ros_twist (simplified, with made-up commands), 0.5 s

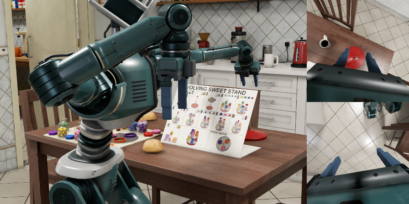R 339 -362 371, -1 0 -100, 0 100 0, 110. L 348 825 262, 8 54 -84, 99 -14 0, 50. Base. Camera 638 -1323 575, -34 92 -18, 94 34 -2

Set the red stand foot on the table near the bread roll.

right_twist: {linear: {x: 0.000, y: 0.000, z: 0.000}, angular: {x: 0.00, y: 0.00, z: 0.00}}
right_gripper: {position: 0.110}
left_twist: {linear: {x: 0.003, y: -0.012, z: -0.027}, angular: {x: 0.00, y: 0.00, z: -0.01}}
left_gripper: {position: 0.050}
cmd_vel: {linear: {x: 0.000, y: 0.000}, angular: {z: 0.000}}
